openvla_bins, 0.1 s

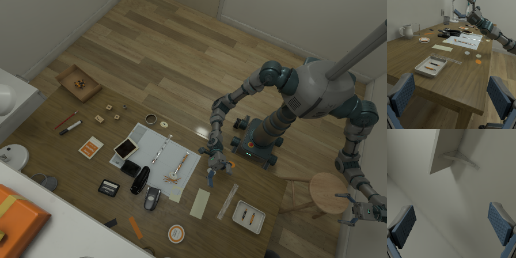R 108 210 806, 0 58 -82, -66 61 43, 96. L 636 348 867, -99 -11 8, 13 -93 35, 96. Base. Camera 1099, 8 -40 -92

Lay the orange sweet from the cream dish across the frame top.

142 158 141 151 138 126 255 128 128 128 128 128 128 255 128 128 128
